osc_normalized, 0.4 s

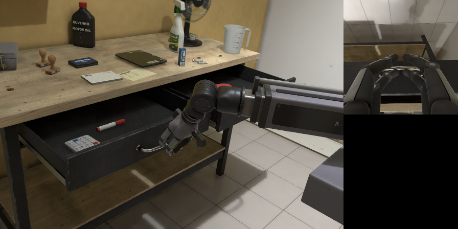R 567 280 75, 44 0 -90, -1 100 0, 7, tips 18 -12 146, 18 12 147, -18 12 147, -18 -12 146. Camera -59 961 645, 61 -66 -44, -70 -71 9

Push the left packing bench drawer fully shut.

[-0.002, 0.000, -0.245, -0.001, -0.013, 0.001, 0.88, 0.000, 0.000, 0.000, 0.000, 0.000, 0.000, 0.000, 0.000, 0.000, 0.000, 0.000, 0.000]
